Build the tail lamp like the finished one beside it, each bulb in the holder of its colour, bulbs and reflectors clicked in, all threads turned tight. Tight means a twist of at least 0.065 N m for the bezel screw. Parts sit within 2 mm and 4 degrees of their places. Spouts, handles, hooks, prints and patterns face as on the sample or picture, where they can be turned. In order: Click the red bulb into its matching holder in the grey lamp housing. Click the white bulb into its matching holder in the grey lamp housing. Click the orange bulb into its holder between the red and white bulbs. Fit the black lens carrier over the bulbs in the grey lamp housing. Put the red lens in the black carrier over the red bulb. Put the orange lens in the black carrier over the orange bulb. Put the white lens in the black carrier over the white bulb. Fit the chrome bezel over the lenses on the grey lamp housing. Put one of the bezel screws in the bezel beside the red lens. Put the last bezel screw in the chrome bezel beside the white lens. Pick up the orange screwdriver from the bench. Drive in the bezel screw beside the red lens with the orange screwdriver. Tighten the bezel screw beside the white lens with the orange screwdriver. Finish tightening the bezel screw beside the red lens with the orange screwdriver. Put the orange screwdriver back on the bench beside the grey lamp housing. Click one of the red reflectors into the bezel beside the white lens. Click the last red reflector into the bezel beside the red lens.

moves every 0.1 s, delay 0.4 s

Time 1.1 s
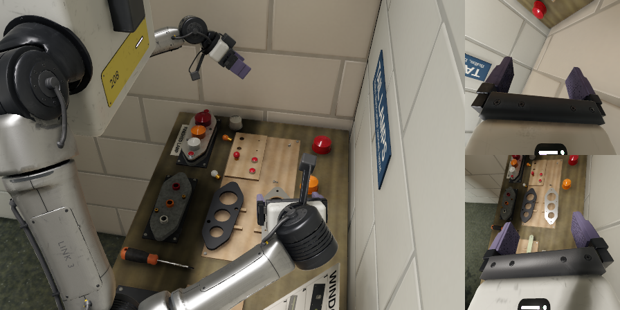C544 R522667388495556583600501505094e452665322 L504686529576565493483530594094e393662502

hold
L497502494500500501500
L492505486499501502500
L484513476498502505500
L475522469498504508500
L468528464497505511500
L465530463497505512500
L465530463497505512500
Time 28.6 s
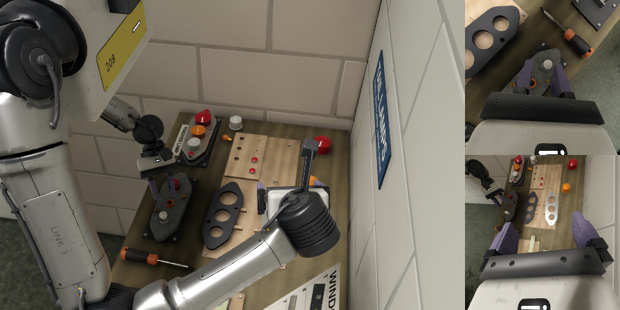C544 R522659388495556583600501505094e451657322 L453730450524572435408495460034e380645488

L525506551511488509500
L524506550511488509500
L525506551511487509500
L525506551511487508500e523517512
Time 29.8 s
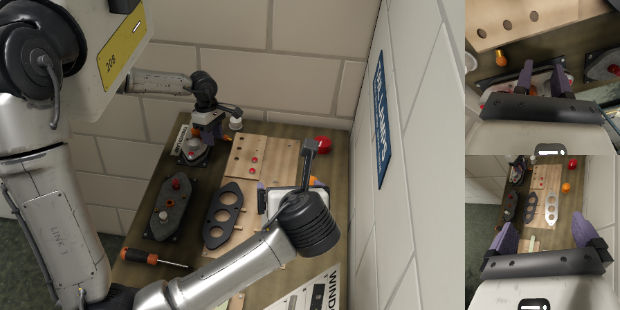C544 R522659388495556583600501505094e452657322 L483738513512598484446493416034e406664497

L500509502
hold
hold
hold
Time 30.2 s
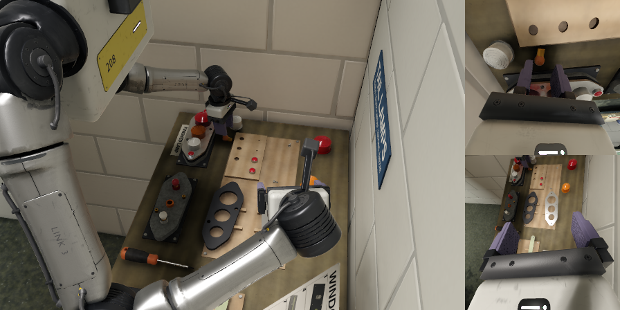C544 R523659388495556583600501505094e452657322 L489743526509599495457500410034e414667499

hold
hold
L500507499
L500513499
L500516499
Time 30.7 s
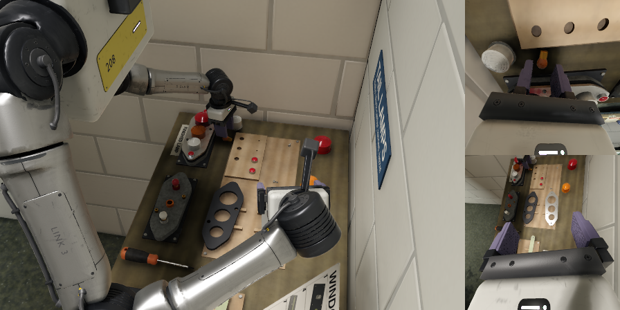C544 R522659388495556583600501505094e452657322 L489744526509599496457500410034e415667499

L500515500
L500512500
L501509500
L500505500
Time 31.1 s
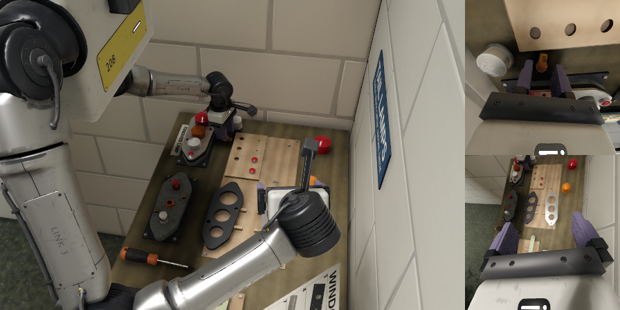C544 R522659388495556583600501505094e452657322 L489748526509599495457500410034e416668499

hold
hold
L500500500500500500466
L500500500
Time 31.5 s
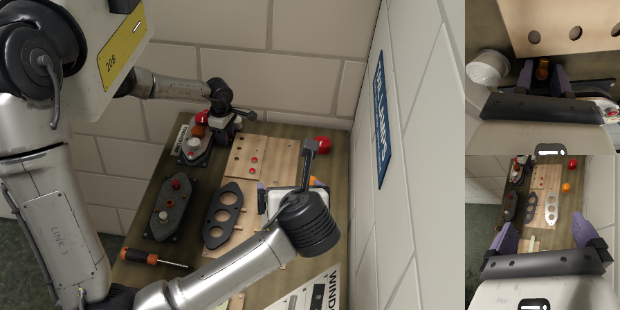C544 R522659388495556583600501505094e452657322 L489752526509599496457500410034e418669499

hold
hold
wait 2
L500498500
L500490500
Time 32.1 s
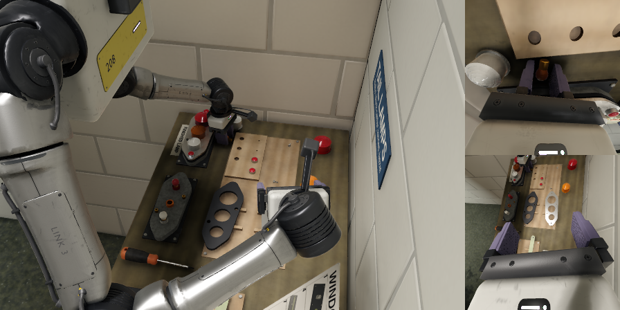C544 R522659388495556583600501505094e452657322 L489752526509599496457500410025e418669499

L501482499500501500500
L507479496500505500500
L516481493500511500500e503499511
L525488490501516501500e513502515
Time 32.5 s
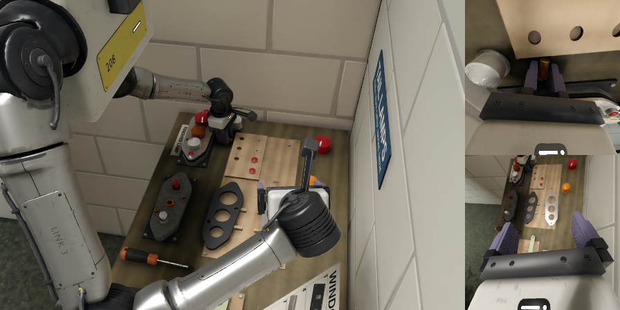C544 R522659388495556583600501505094e452657322 L489752526509599496457500410019e418669499

L530496488501519501500e520503517
L531501486500520501500e524502525
L531501486500520500500e525500530
L530501487501520500500e528498532
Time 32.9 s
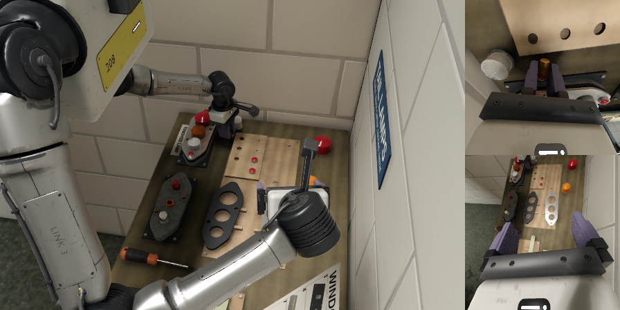C544 R522659388495556583600501505094e452657322 L493744524508600495448500415019e418668502

L530501486500520500500e531498527
L530501486500520501500
L531500486500521501500e535499516
L531500485500521500500e537497518
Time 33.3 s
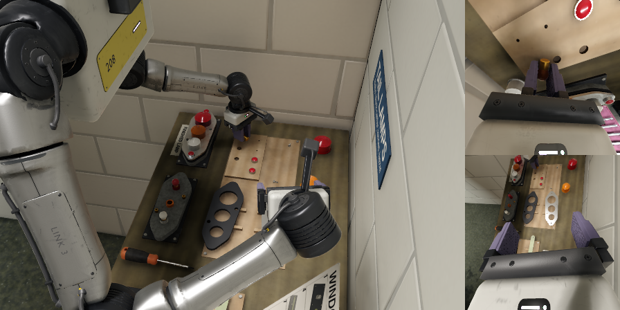C544 R522659388495556583600501505094e452657322 L505744518506600494426500433019e429668513

L530500487500520500500e536497513
L530501486499520500500
L530501485499520500500
L531501486499520500500
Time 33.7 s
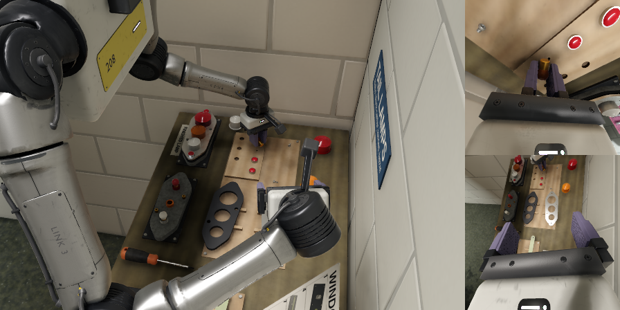C544 R522659388495556583600501505094e452657322 L518744512503600494410500457019e443668521

L531501487499520500500
L531501486499520500500
L531500485499521500500
L530500486499520500500
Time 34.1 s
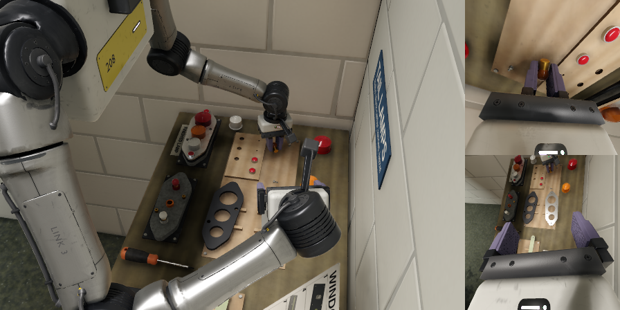C544 R522659388495556583600501505094e452657322 L530745507501600492401500485019e457667522

L530500486499520500500
L530501486499520500500
L528503487499519500500
L519511491499513500500
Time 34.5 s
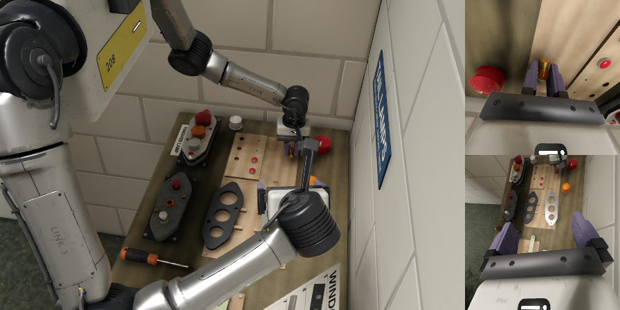C544 R522659388495556583600501505094e452657322 L541745502498600491401499510019e469666519

L510518495499506500500
L502517499500502500500
L501511500
hold
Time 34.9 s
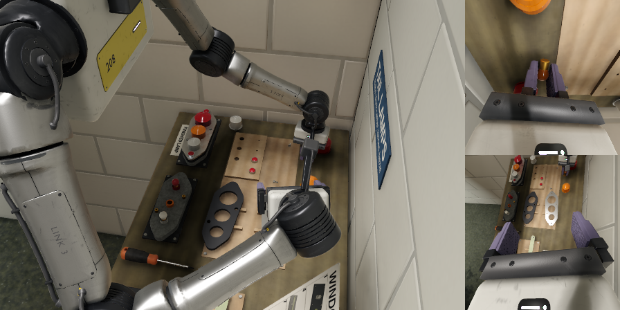C544 R523659388495556583600501505094e451657322 L555746496495599490408499540019e487663512

hold
hold
L500500500500500499515
hold
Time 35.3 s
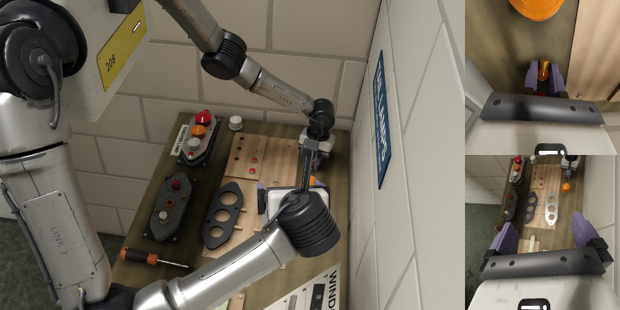C544 R522659388495556583600501505094e452657322 L556752496495599490410499543019e491662508

L500500500500500500500
hold
hold
hold
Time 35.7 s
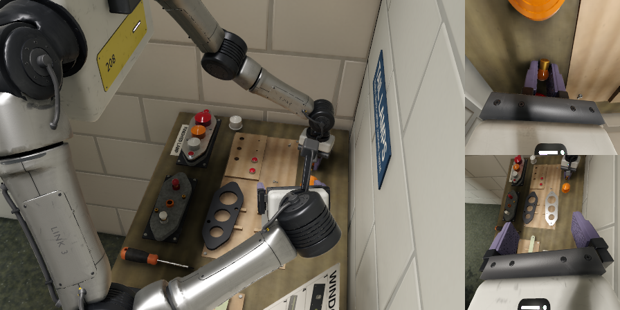C544 R522659388495556583600501505094e452657322 L556752496496599490410500543019e491662508

L500496500
L500487500
L501480503502500499500
L503478507506500497500e491499519
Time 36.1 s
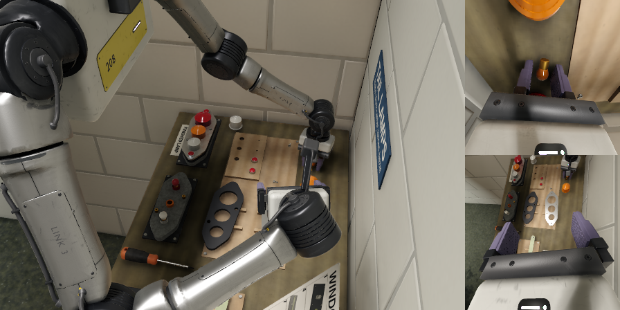C544 R522659388495556583600501505094e452657322 L556752496495599490410500543034e491662508

L504484507508500496500e496496517
L503496506506500497500e502496510
L502503503503500499500e504497503
hold
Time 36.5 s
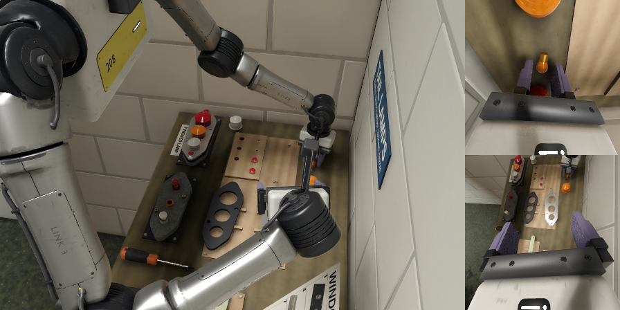C544 R522659388495556583600501505094e452657322 L557747496496600492410500543034e488662512

hold
L500500500
hold
hold
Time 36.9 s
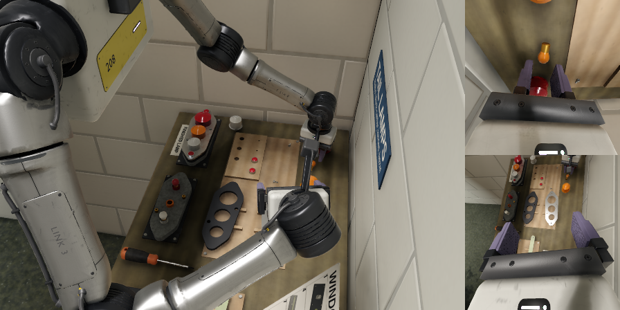C544 R522659388495556583600501505094e452657322 L558745498500600500410500543034e488661516

L500506500
L499513500500499500500
L499517499
L500516499
L500512500
L500508500
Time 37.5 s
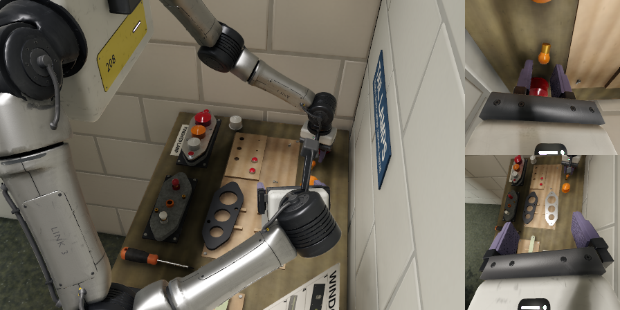C544 R522659388495556583600501505094e452657322 L558746498500600500410500543034e488661516

L500504500
hold
hold
L500500501500499500466
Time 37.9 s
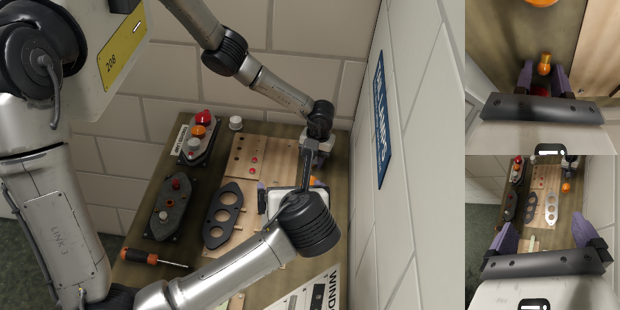C544 R522659388495556583600501505094e452657322 L558753498499600500409500542034e491661511

hold
hold
hold
hold
hold
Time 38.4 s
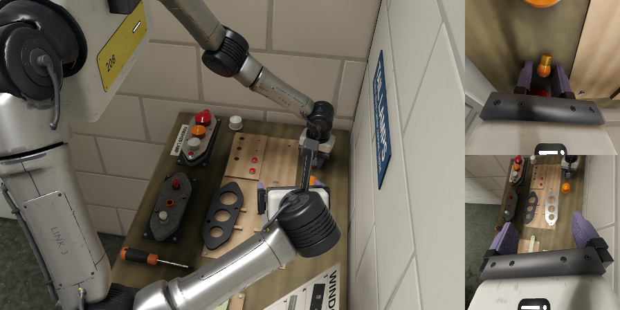C544 R522659388495556583600501505094e452657322 L558753498500600500409500542034e491661510

L500499500
L500491500
L498483499500501499500e490499518
L489483495499505495500
L477488490497510492500
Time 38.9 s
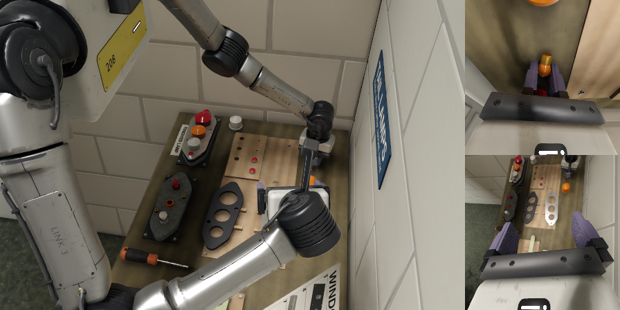C544 R522659388495556583600501505094e452657322 L558753498500600500409500542019e491661511

L468493486495514489500
L466495485495515488500
L466495485496515487500
L465495484497515486500
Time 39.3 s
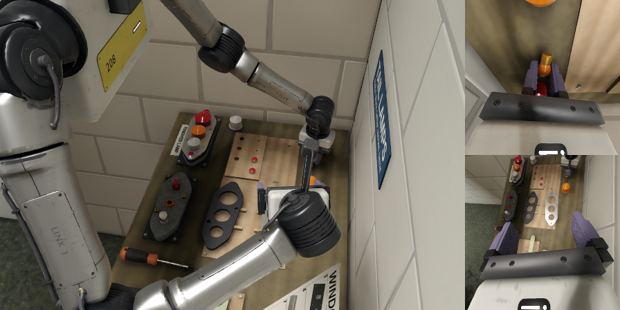C544 R523659388495556583600501505094e452657322 L557748498502600500410502544019e487661517

L466495484497515486500
L467495485497514486500
L473496487498511488500
L479497489499509491500e472501501
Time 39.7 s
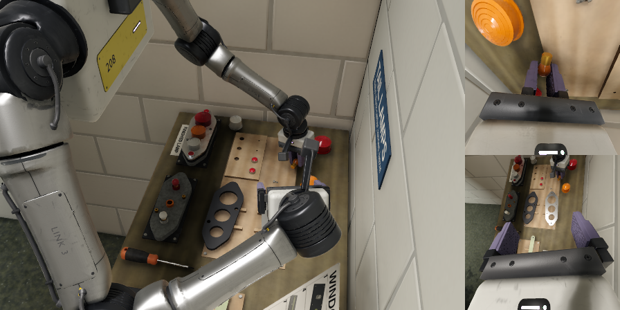C544 R522659388495556583600501505094e452657322 L542745491520598491425521562019e466662530

L485497488499508492500e462511482
L484497489499508492500e439521453
L474498490501509489500e424520435
L466497490502510486500e429508446
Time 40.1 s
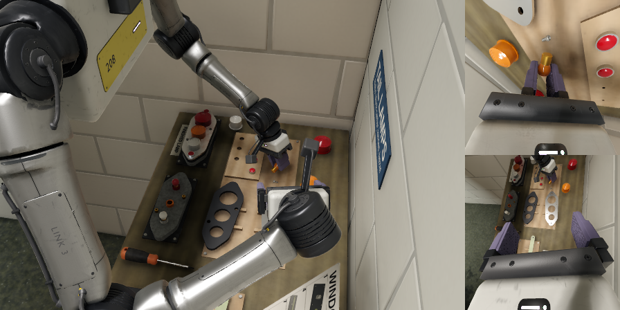C544 R522659388495556583600501505094e452657322 L529743485535592483442535574019e453662534

L464495489503511484500e442496467
L466494487502512484500e454491482
L466494484502512484500e459488488
L465494483502512483500e463486491
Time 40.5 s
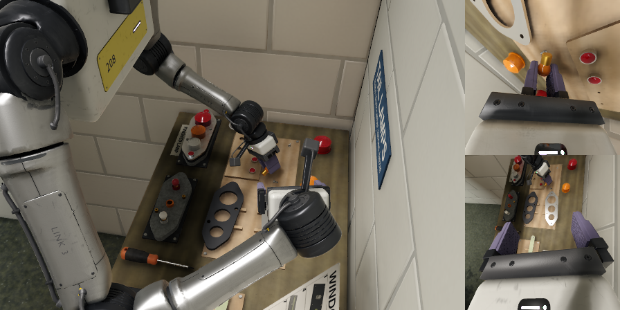C544 R522659388495556583600501505094e452657322 L521741480545587478457542580019e427668514

L466494484503511483500e467485495
L465494485504511483500e471485499
L465494485504510483500e476485504
L465493485504509482500
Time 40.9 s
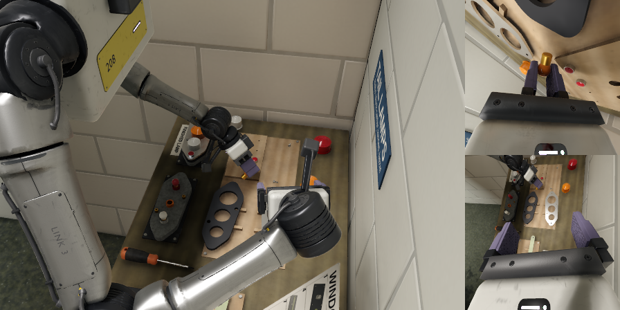C544 R522659388495556583600501505094e452657322 L508739475557577473479546586019e413665509

L465493485505509482500
L466493485506509482500e491489514
L465494485506508482500e496492516
L466494485506507482500e499494515
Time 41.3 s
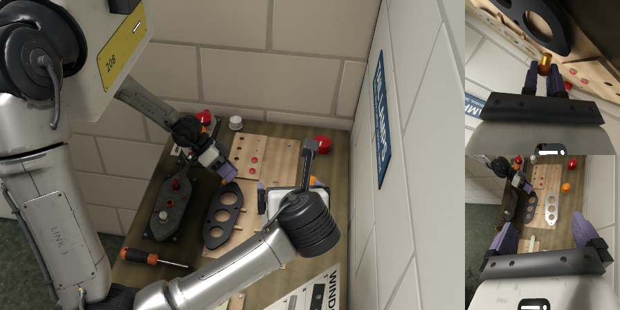C544 R522659388495556583600501505094e452657322 L494736469570563467503543590019e401658507

L465493485506507482500e501496512
L465493485506506482500e503499509
L465493485506505481500e505501506
L465494485507504481500e507504502
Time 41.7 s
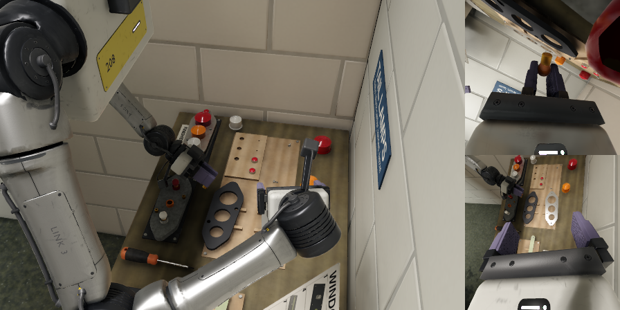C544 R522659388495556583600501505094e452657322 L480734463580547463524532592019e396654512

L467497486507503482500e510507498
L471503488506503485500e514511494
L484511492503502490500e518514493
L495516497e519515493
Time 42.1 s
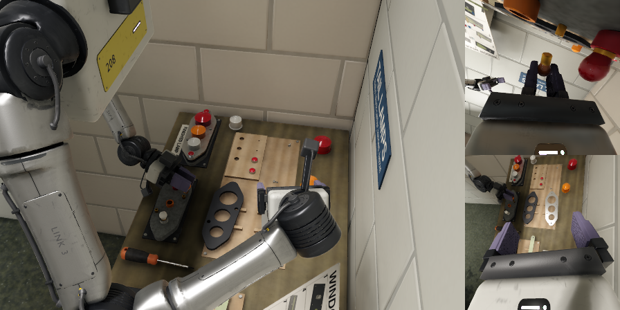C544 R522659388495556583600501505094e452657322 L465731456586529459538516591019e396653516

L501513500e513510496
Le505503499
hold
hold
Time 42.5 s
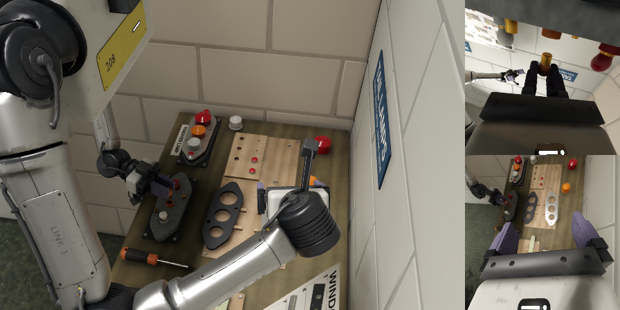C544 R522659388495556583600501505094e452657322 L454732452589514457543500590019e402657514

hold
L500500500
L499501500499500500500e504502501
L499502500e507503502
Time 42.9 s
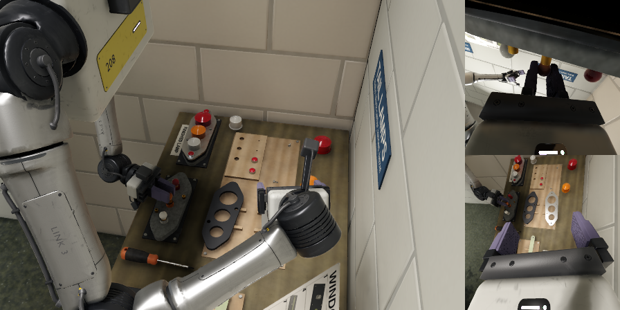C544 R522659388495556583600501505094e452657322 L454735452589514457543499590019e405659513

L500502501498500500500e508504502
L500502501e507503501
L499504501
L499505500
L500505500
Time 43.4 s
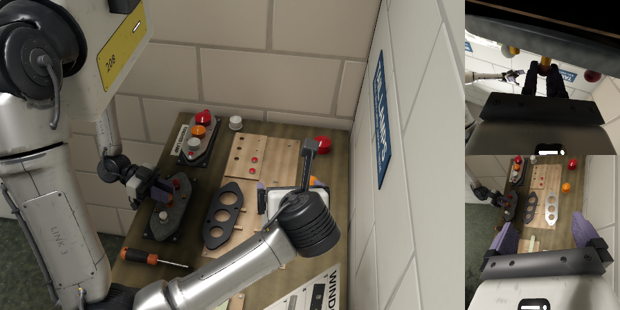C544 R522659388495556583600501505094e452657322 L453736452589513457543500590019e407660514

L500505500
L500505500
L500505500
L499505500
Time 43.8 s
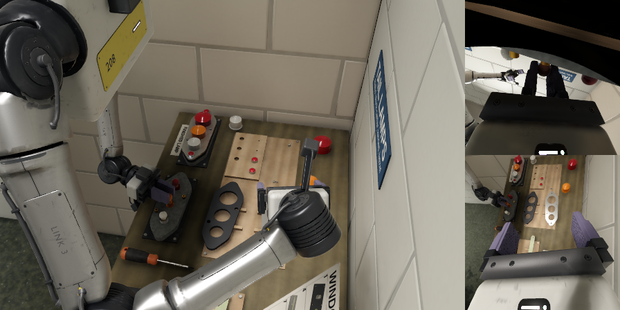C544 R522659388495556583600501505094e451657322 L453737452589512457543501590019e409661513

L500507500
L500508500
L499509500
hold
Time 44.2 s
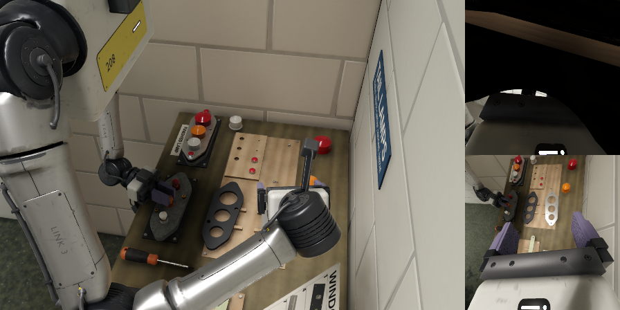C544 R522659388495556583600501505094e451656322 L453739452589512457543502590019e410662511

hold
L499500500500500501500
hold
L499500500500500501500
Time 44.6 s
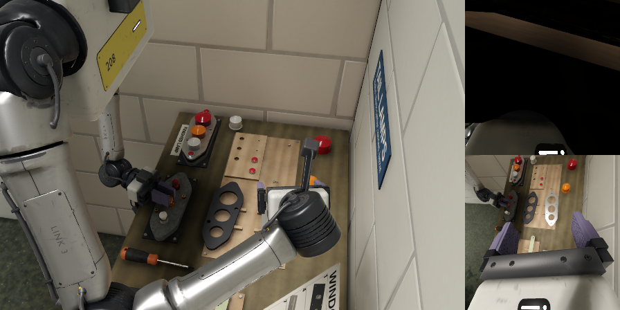C544 R522659388495556583600501505094e451656322 L454739452590510457543501590019e410662511

hold
hold
hold
L499500500500500502500
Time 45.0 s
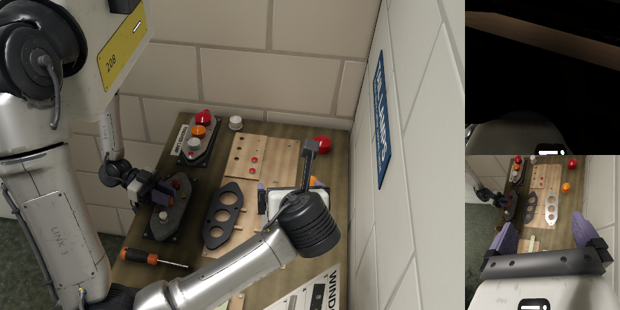C544 R522659388495556583600501505094e452657322 L454739452590511457543501590019e410662511

hold
hold
L499499500500500501512
hold
hold
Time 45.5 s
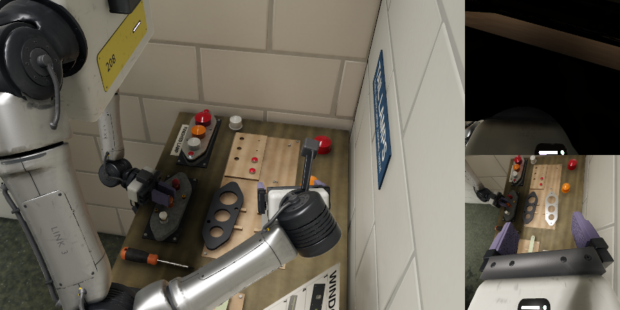C544 R523659388495556583600501505094e452657322 L454739452590512457543501590019e410662512

hold
L500500501500500500500
hold
hold
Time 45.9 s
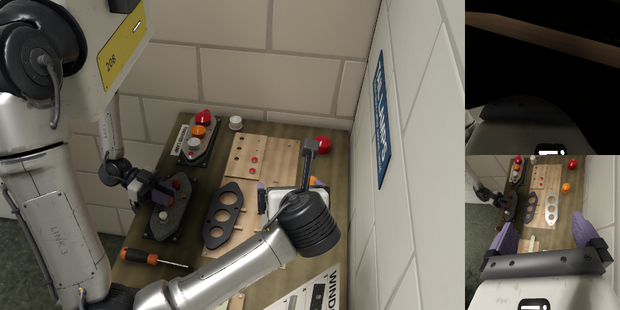C544 R522659388495556583600501505094e452657322 L454739452590513457543501590021e410662512

hold
L500490500500500500540
L501479500500500501540
L502473500498499504540
L505475499496499508540
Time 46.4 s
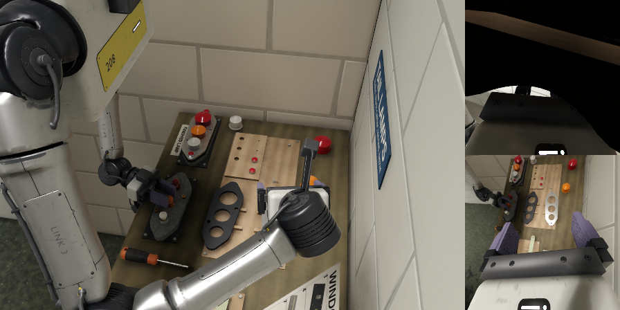C544 R522659388495556583600501505094e451657322 L453738452589513457543502590031e409662512

L508485497494498513540
L510496496493497516540
L511502496492497517540
L512503496492496517536
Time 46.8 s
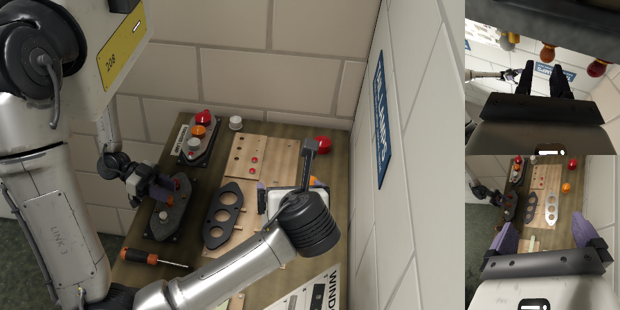C544 R522659388495556583600501505094e451657322 L454732452589514458542503590031e406658517

L511503497493495517500
L510503496493494517500
L510502496493494517500
L511502497494494517500e481494485
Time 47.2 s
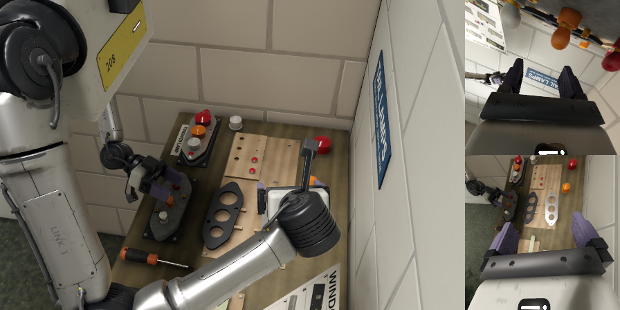C544 R522659388495556583600501505094e451657322 L458728450586531458536523591071e403654522

L510503497494493517500
L509503496495492517500
L508502497496494513500
L505501498497495509500
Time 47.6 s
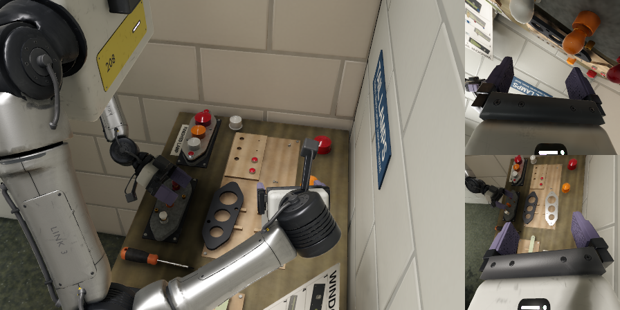C544 R522659388495556583600501505094e451657322 L462729449581545461523537590094e400653521

L505500500497495507500
L505500499498495507500e496499488
L507501498497495509500e512507512
L508502498496493512500e527514530
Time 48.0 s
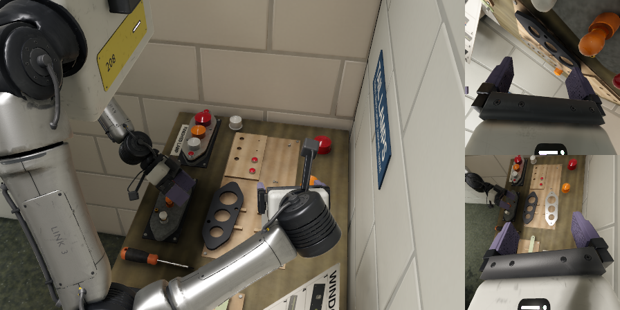C544 R522659388495556583600501505094e452657322 L466730447572559465504547588094e389650508

L509503497496491515500e532516533
L509503497497490516500
L509503496497489516500
L509502497497489516500
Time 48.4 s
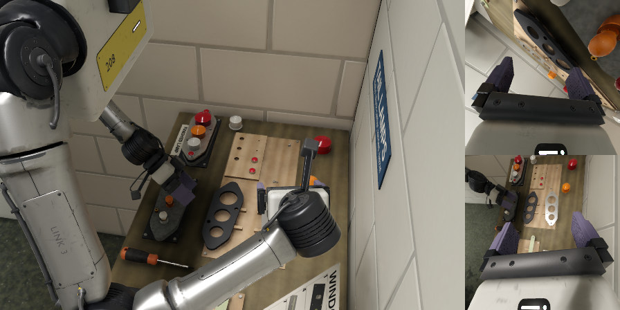C544 R522659388495556583600501505094e451656322 L469731447567566467491551585094e390651506

L509502497497488516500
L510502497497488515500
L510502496498487515500
L510502497499487514500
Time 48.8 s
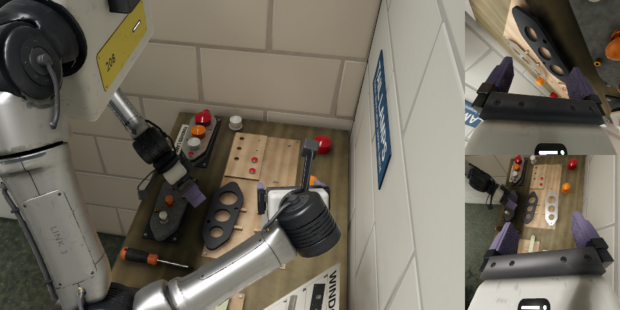C544 R522659388495556583600501505094e451656322 L472732446556579473467551580094e401657512

L510501497500487514500
L510501497500487514500
L510501497501486514500
L509501497501486513500
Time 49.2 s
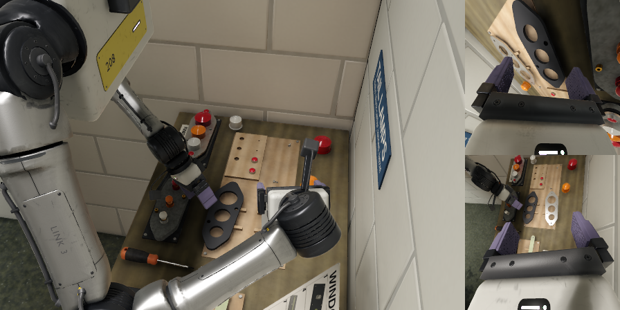C544 R522659388495556583600501505094e451656322 L476733445544587478446545571094e405660510

L509501497502486513500
L509501498502486513500e508508471
L510501497503485512500
L509501496504485512500
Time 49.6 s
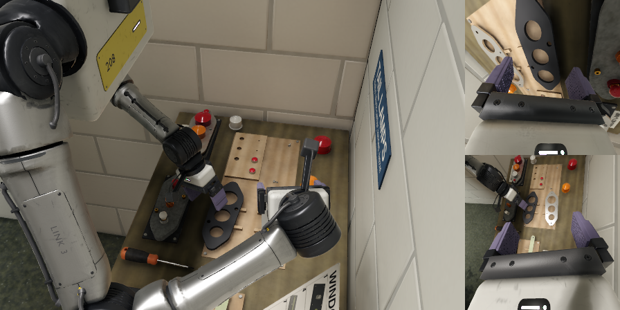C544 R522659388495556583600501505094e451656322 L480733444529594484426532559094e409664503

L509505497504486511500
L508513498504487510500
L506519498503490508500
L503521499502495504500
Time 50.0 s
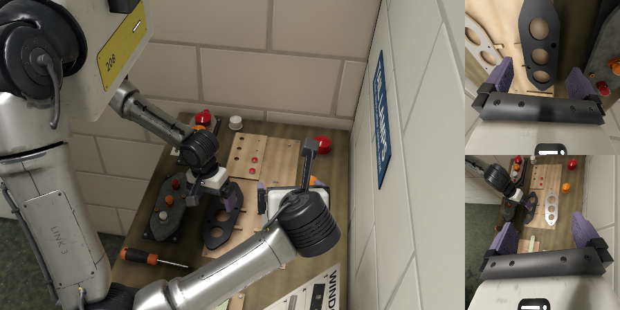C544 R522659388495556583600501505094e451657322 L484734442512599492410514540094e414668488

L501516500
L499508501
hold
L500500500
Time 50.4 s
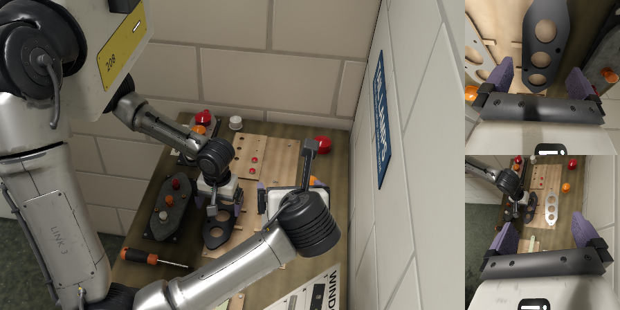C544 R522659388495556583600501505094e451657322 L487739441500600498403500525094e420670481

hold
hold
L500509500501500500500
L500518500
